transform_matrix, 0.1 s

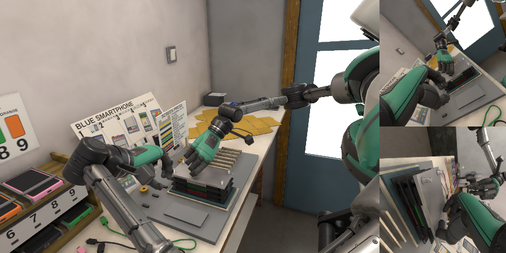R 516 40 89, 62 17 -76, -25 97 2, 11, tips 17 28 106, 18 64 107, 6 43 73, -10 41 65, -21 39 59. L 505 200 166, 0 -35 -94, 1 94 -35, 17, tips 15 -31 125, 23 -63 125, 6 -63 125, -10 -41 66, -21 -39 59. Base. Camera 198 558 494, 47 -79 -38, -87 -48 -9
right matrix: -0.742 -0.247 0.623 0.516 -0.177 0.969 0.173 0.040 -0.646 0.018 -0.763 0.089; gripper: 0.011; thumb: 0.017 0.028 0.106; index: 0.018 0.064 0.107; middle: 0.006 0.043 0.073; ring: -0.010 0.041 0.065; little: -0.021 0.039 0.059
left matrix: -1.000 0.012 0.004 0.505 0.010 0.938 -0.348 0.200 -0.008 -0.348 -0.938 0.166; gripper: 0.017; thumb: 0.015 -0.031 0.125; index: 0.023 -0.063 0.125; middle: 0.006 -0.063 0.125; ring: -0.010 -0.041 0.066; little: -0.021 -0.039 0.059
base: 0.000 0.000 0.000

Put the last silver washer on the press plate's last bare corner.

right matrix: -0.788 -0.228 0.571 0.517 -0.170 0.973 0.154 0.041 -0.591 0.024 -0.806 0.097; gripper: 0.004; thumb: 0.018 0.032 0.105; index: 0.018 0.060 0.106; middle: 0.006 0.043 0.070; ring: -0.010 0.040 0.062; little: -0.021 0.040 0.056
left matrix: -1.000 0.012 0.004 0.505 0.010 0.937 -0.348 0.201 -0.008 -0.348 -0.938 0.166; middle: 0.006 -0.062 0.125; ring: -0.010 -0.040 0.065; little: -0.022 -0.040 0.059
base: 0.000 0.000 0.001
